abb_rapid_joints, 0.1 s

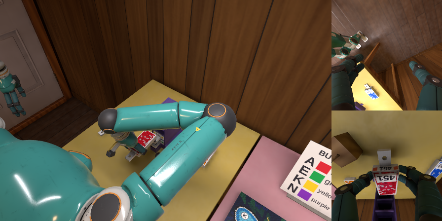R joints 114 48 -82 139 78 -89 33, 349 -65 122, 32 -4 -95, 11 99 0, 50, tips 0 -36 145, 12 31 146, -12 31 146. L joints 86 135 -74 130 -67 73 62, 281 459 170, 3 -4 -100, 68 73 -1, 102, tips 0 60 146, 12 -59 147, -12 -59 147. Torso joints 429. Base. Camera -24 -402 832, 61 34 -72, 48 -88 0
T_ROB_R: MoveAbsJ [114.4,48.5,-82.3,139.2,78.2,-88.6,33.1], vmax, fine, tool0;
T_ROB_R: g_MoveTo 49.7;
T_ROB_R: Set_thumb [0.0,-35.6,144.9];
T_ROB_R: Set_index [11.5,31.2,146.4];
T_ROB_R: Set_middle [-11.5,31.2,146.3];
T_ROB_L: MoveAbsJ [86.4,134.8,-74.1,129.6,-67.3,72.8,62.0], vmax, fine, tool0;
T_ROB_L: g_MoveTo 102.2;
T_ROB_L: Set_thumb [0.0,60.2,145.5];
T_ROB_L: Set_index [11.5,-58.9,146.6];
T_ROB_L: Set_middle [-11.5,-59.3,146.8];
Set_torso [429.5];
Set_base [0.0,0.0,0.0];

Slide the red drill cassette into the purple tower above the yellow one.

T_ROB_R: MoveAbsJ [113.5,50.3,-82.5,138.0,79.0,-88.3,32.8], vmax, fine, tool0;
T_ROB_R: g_MoveTo 34.8;
T_ROB_R: Set_thumb [0.0,-6.1,136.1];
T_ROB_R: Set_index [11.5,8.3,139.6];
T_ROB_R: Set_middle [-11.5,8.4,140.3];
T_ROB_L: g_MoveTo 102.5;
T_ROB_L: Set_thumb [0.0,59.9,145.4];
T_ROB_L: Set_index [11.5,-58.9,146.5];
T_ROB_L: Set_middle [-11.5,-59.4,146.5];
Set_base [0.1,-0.1,0.0];
